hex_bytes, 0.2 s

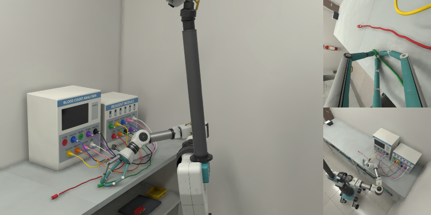R -231 746 1526, -55 61 -57, 43 79 44, 15, tips 0 -15 200, 13 6 199, -12 6 199. Base. Camera 1660, 1 23 97, 100 -6 0

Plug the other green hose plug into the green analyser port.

80580D80D800800800EEF8008468067BA7D080583E7D1802800800800
